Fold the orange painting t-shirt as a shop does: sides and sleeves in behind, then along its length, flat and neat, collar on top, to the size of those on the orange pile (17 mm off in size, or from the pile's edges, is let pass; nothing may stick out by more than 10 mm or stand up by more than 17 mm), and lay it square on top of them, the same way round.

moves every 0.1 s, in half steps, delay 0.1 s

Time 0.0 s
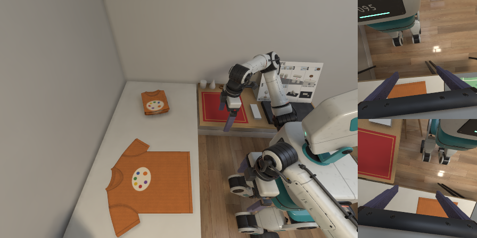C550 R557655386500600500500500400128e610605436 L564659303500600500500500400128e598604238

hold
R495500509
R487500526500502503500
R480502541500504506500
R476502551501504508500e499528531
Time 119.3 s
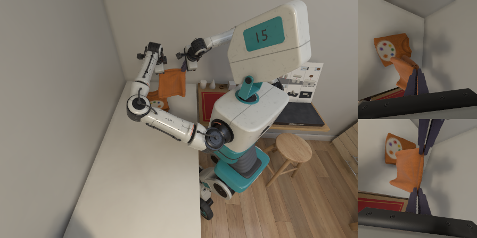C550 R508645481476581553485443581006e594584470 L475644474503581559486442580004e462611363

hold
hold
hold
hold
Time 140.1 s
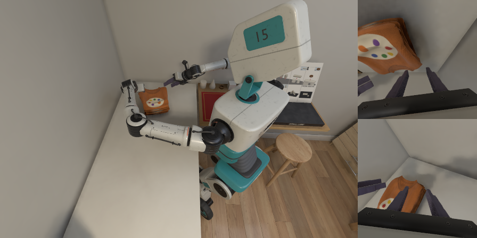C550 R482690498433567531572551546061e600641497 L431690481499572569401508489060e457636363

R500508506495504503500e504506501 L498506506501496496500
L499498501
hold
hold
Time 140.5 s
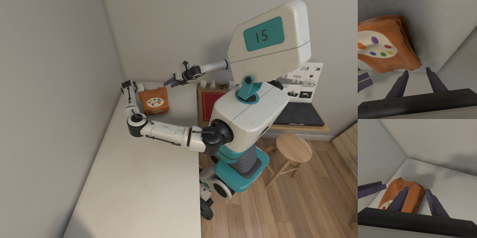C550 R482691499432567531572554543061e601642497 L431691481499572570402511487060e457638364

R500502500500500500479 L500502503497498497495
R499504499 L500506506494494495500
R496508499497500500500 L503508508492492491500
R493512499 L503510511491490489500
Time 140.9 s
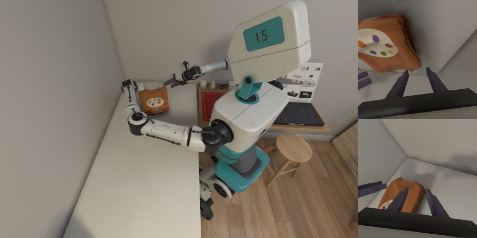C550 R482692499432567530572555543053e600642497 L431692482499574567402514484057e457637366

R490514499 L503514511491488489500
R486516501497500500500 L503518511489486488500
R484516500 L502520510488488489500
R483518501499502501500 L502522510488490492500
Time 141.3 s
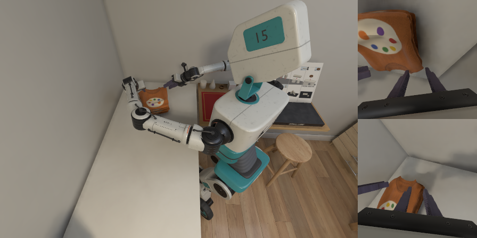C550 R478696499432567529572555541040e598645496 L432696485501580561406522472055e461637375

R482520502 L502522510490490494497
R482520505499502501500 L503522508491490495500
R483516507 L502520504494492498500
R486514506 L500516503497494497500
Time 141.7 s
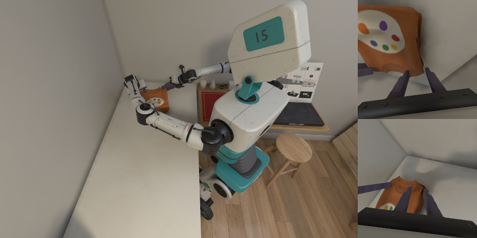C550 R475699500432567529572556540040e595647494 L433700487500583555409524465054e463638380

R492508503 L500510503
hold
hold
R500500500499500499496 L500498500499500501494
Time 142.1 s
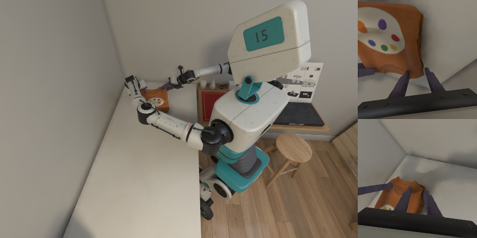C550 R473701500432567529572556540040e593648494 L433702487500584555410524463052e464639382

L500500500
hold
hold
hold
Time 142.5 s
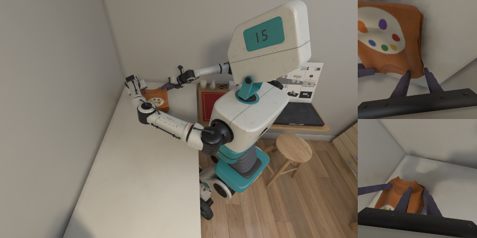C550 R473701500432567529573556540036e593648494 L433702487499584554410523463046e464639382

R500500500500500500497
hold
hold
R500500500500500500497 L500500500500500500494
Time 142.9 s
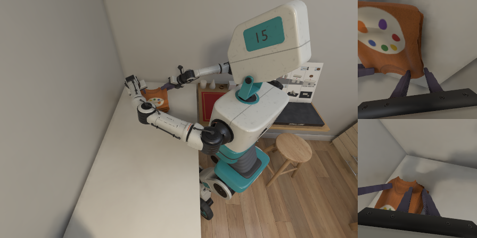C550 R473701500432567529573556540033e593648494 L433702487499584554410523463046e464639382

hold
R500498500
hold
hold
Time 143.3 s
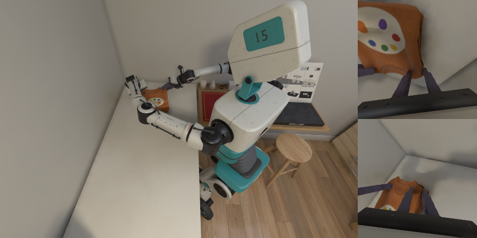C550 R473701500432567529573556540030e593648494 L433702487500584554410523463040e464639382

R500500500500500500496 L500500500500500500494
R500502500
R500502500500500500497
hold
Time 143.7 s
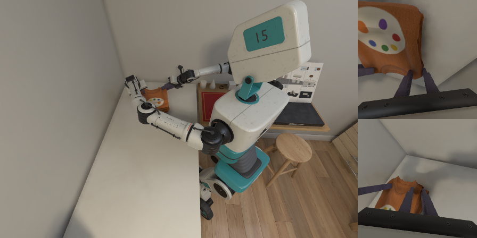C550 R473701500432567529573556540023e593648494 L433702487500584554410524463034e464639382

R500500500500500500497 L499500499500500500494
hold
L500500500
R500500500500500500495 L500500500500500500494
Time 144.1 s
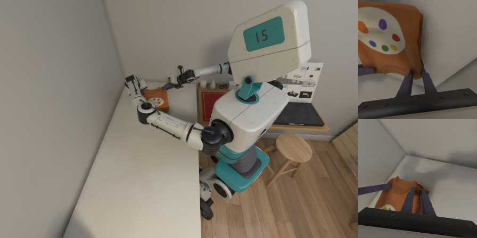C550 R473701500432567529573556540020e593648494 L433702487500584554410524463028e464639382

hold
R500500500500500500495 L499502501500500500494
L499500501
R500500500
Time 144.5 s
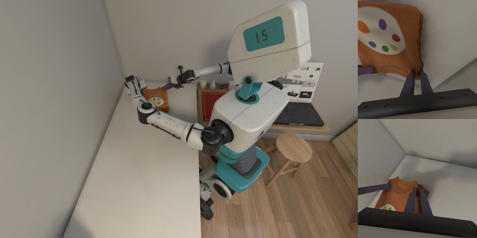C550 R473701500432567529573556540010e593648494 L432702487500584554410524463016e464639382

hold
R500500500500500500497 L500500500500500500494
hold
L500502500500500500495
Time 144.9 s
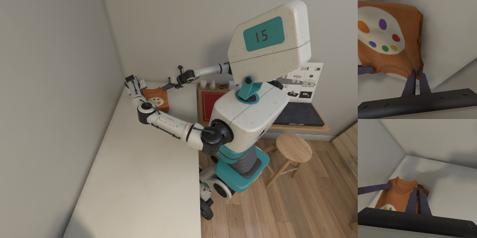C550 R473701500432567529573556540006e593648494 L433702487500584554410524463011e464639382

L500502500500500500495
hold
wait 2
L499500499500500500490
hold
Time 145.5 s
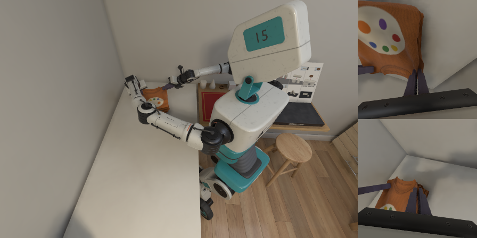C550 R473701500432567529572556540006e593648494 L433702487500584555410524463005e464639382

L500502500
L500502500
hold
hold
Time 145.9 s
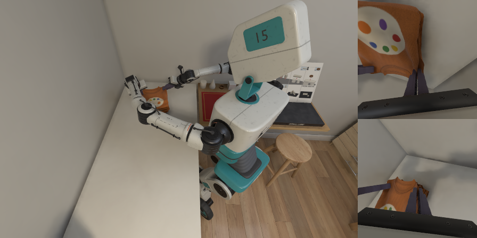C550 R473701500432567529572556540006e593648494 L433702487500584555410524463004e464639382

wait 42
R500502500
hold
hold
hold
R501488499504498498500 L500490497497504503500
R501474496508494497500 L501478493498508506500
R502468494511490497500 L502468491498512509500
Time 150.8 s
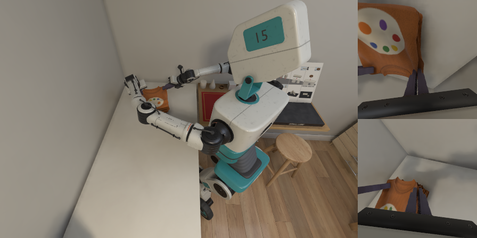C550 R473699500432567529572555542006e593647494 L433700487500584554409522465004e464639382

R502466491512486495500 L504464490498516509500e497474495
R503468487515484492500 L505464488498522511500
R503470484518484489500e497462500 L503470487497524513500
R503476481516482488500 L503474487497524513500
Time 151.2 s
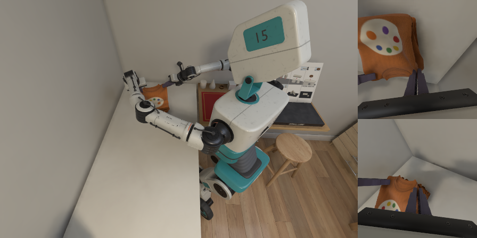C550 R474692498432567529569546555006e593642494 L434693484501585552404514478004e463634380

R505480483516482488500 L503478487498524514500
R505486486515482489500 L503484487497520513500
R503490487514486491500 L502490489496518510500
R502496491508492494500
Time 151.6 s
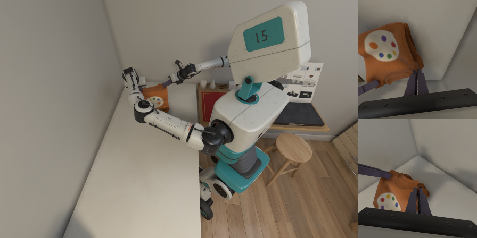C550 R475688494434569529564533569006e592636494 L435689481501586550400505494004e462631378

hold
L500500500
hold
hold
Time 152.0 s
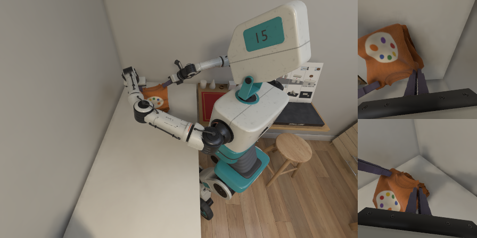C550 R475687493434570529563530571006e592635493 L435688481502587550400504497004e462631378

R503498500499500499524
R506496500499500499540 L499498499
R507494498
R505496497 L500496500
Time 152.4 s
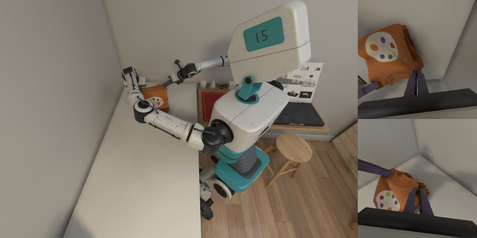C550 R476687493435570528564531571023e592634494 L434688481501587550400503496004e462631378

R504496498 L501498501501502501500
R505494497 L501498501
R511490497503496497500 L502496494500506503500
R514486496508492494500 L503492487498512506500
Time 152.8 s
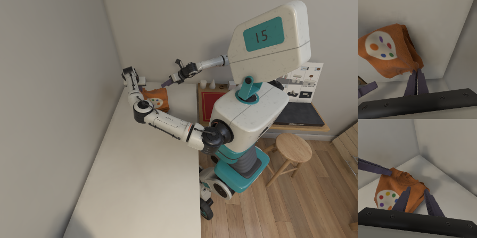C550 R477686492435570528563530571046e593634494 L435688481501586550400503498004e462631377

R517482496509492492500 L503490484498516509500
R518480495508490491500 L505490486498518509500
R520480496509488490500 L505490483498518509500
R518478498511488488500 L504492480499520510500
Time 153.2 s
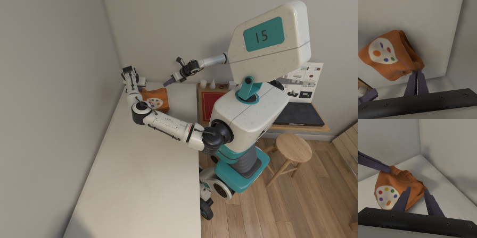C550 R481681492437572528559520579046e595629495 L436685477502587548401496511004e461629374

R517482496511486488500 L504492480498522511500
R517482496511484488500 L506492478498522511500e495486482
R517482499512482487500 L509492478496524510500
R517482499512480487500 L507494474495524512500
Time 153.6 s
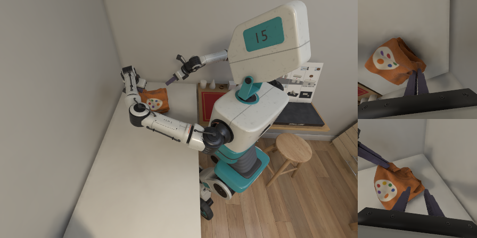C550 R485677491441576528550507587046e597624494 L437683472502588547405487529004e459627369

R514484499513478485500 L505496473497526513500
R514482499513478485500 L507496471497528513500
R513484498515476484500 L508494470497528513500
R514484499516474485500e500476494 L508496470494528513500
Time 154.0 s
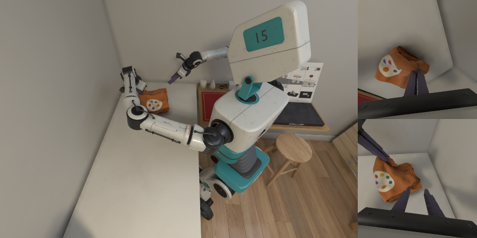C550 R488673491445579526536494593046e598621494 L438682466502590544413480545004e458627365

R513486498515474484500 L509498468494530513500
R511486499515474484500 L511498467494530513500
R508488499513474485500 L511500467494530513500
R508488499513474485500 L511500467494532513500
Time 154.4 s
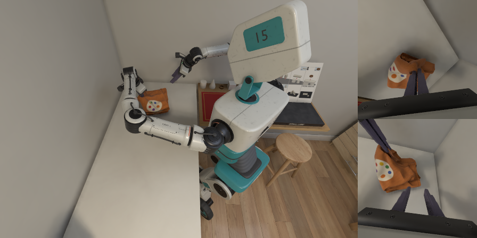C550 R491670490449583525515480597046e598617493 L441682459502592540428474564004e457626360

R508490499513474485500 L512504465492534512500
R508492499512474487500 L512506465492532512500
R507492501512474487500 L513510464491532510500e499494480
R507490501510474485500 L513512464491534510500e499494483
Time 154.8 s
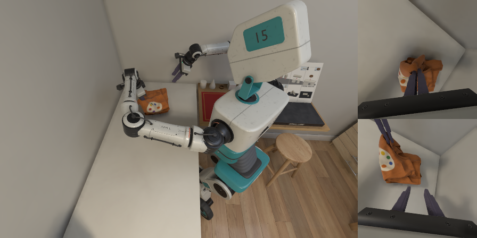C550 R493668490454585523492470595046e597615492 L443683452503594534449472581004e456626356

R506490500510474485500 L513514464491534508500e499500480
R504492498512474487500 L515514462491534508500
R504494498511476488500 L515516462491532508500
R506494500509476487500 L515516462491532508500
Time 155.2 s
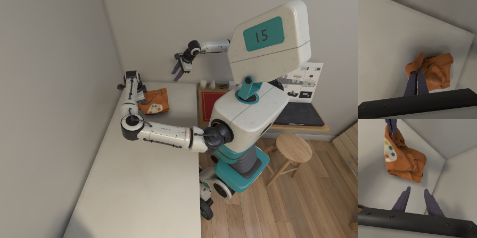C550 R494666490458588522470464588046e596613491 L446686443504596527474475593004e456625352

R506494500509474487500 L515516462492532506500
R503496500508474488500 L516516461492532506500
R503496500508476488500 L516516461492532506500
R503498500508476488500 L515516462492530506500
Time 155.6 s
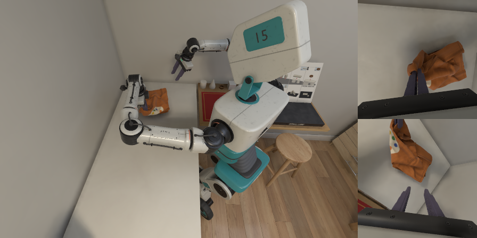C550 R495665490463591520450462578046e594612490 L450690435504598520499480598004e455627347

R503498500508476488500 L516516464493528505500
R501498501506478490500 L518516462493528505500e500498479
R503498500506478490500 L516516461493526505500
R503498500506478490500 L515516462492526503500
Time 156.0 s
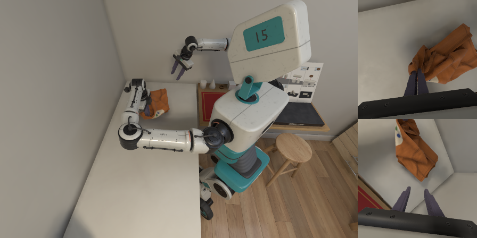C550 R495664490467593519433463565046e592612489 L454693426504599514521486597004e455627343

R501498501506478490500 L515516465492526503500
R501498501505480491500 L516516466495524503500
R501498499505482491500 L516516466495522503500
R501498499505482491500 L515516465495520503500
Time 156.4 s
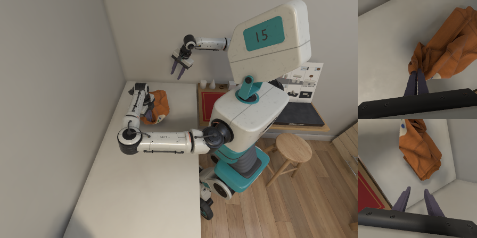C550 R496664490471594518421466551046e590612487 L457697418503600509539491591004e455628338

R501500501502482491500 L515516468493520502500
R501500501501482493500 L514514469493520502500
R500500500502484494500 L514512472495518503500
R500498500504486493500 L513512474496516502500
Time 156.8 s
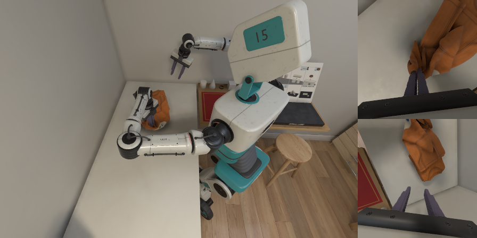C550 R496664490475595516412470538046e587612486 L461700411501600503554496584004e456630333

R500498500502486494500 L513512474496516502500
R500500500502486494500 L511512475496516502500
R501502501502488494500 L509510478496512502500
R500500500501490496500 L509510481497510500500
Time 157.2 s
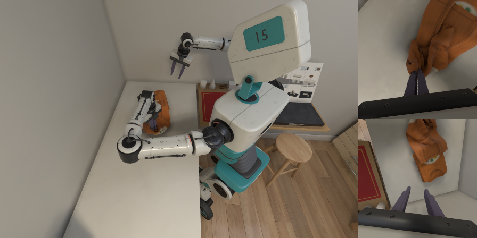C550 R496664490478596516407474527046e585612485 L463703405500600501563500578004e456631330

L506506490
L503502497500502500500
hold
hold
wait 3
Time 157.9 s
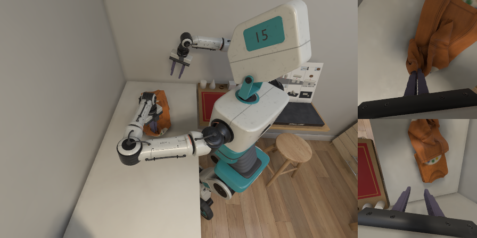C550 R496664490478596515407475525046e585612485 L464704404500600500565500576004e456632329

B500500506
B500500516
B500500528
R499500499 L500500497 B500500538
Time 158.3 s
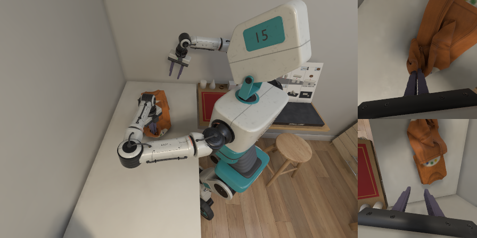C550 R492664488478596515406475522046e582612485 L463704400500600500563500578004e457632326

R499500499 B500500548
R499500499 L499500499 B500500557
L499500499 B500500564
R500500497 B500500569
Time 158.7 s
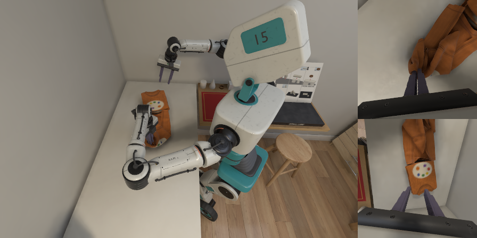C550 R475664471476596511403475507046e566612483 L461704380500600500550500587004e466632308

R500500497 L501500499 B500500573
R499500499 B500500575
B500500576
R500500500501498501500 B500500575
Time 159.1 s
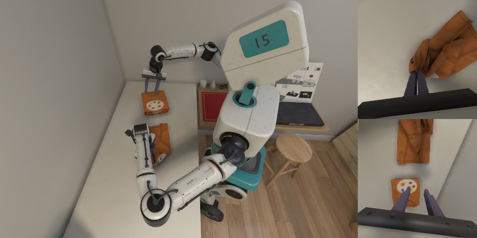C550 R454664439474596504405475482046e536612472 L463704347500600501526499597004e489632276

B500500571
R500500500500500500500 B500500566
B500500560
R501500501 B500500553
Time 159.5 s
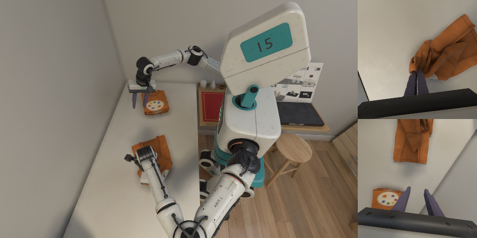C550 R444664413473596500410475464046e521612463 L471704325500600501507499600004e507632262

B500500544
B500500534
L499500501 B500500522
R500500503 B500500511
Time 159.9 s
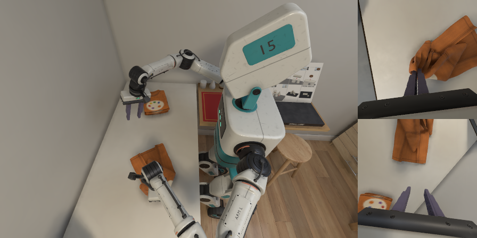C550 R441664394474596496416475453046e508612452 L478704310500600501494499600004e525632251

L497500503
L499498501
hold
R500500500
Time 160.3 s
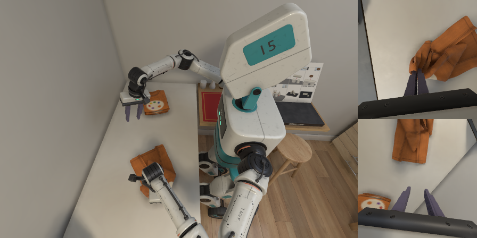C550 R441664394474596496416475452046e508612452 L478704310500600500494500600004e525632251

hold
hold
R500502494497506500497
R499504489494512500500
R500506484493516499500
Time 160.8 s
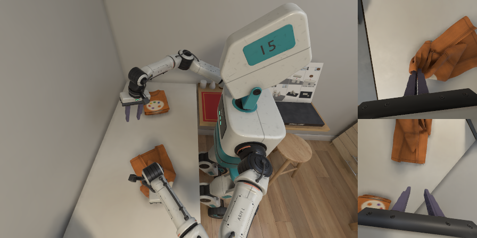C550 R440664393473596495414474457046e508612452 L478704310500600500494500600004e525632251

R500508482491518498500
R499510480490520499500
R500510479490522499500
R500512479489524498500
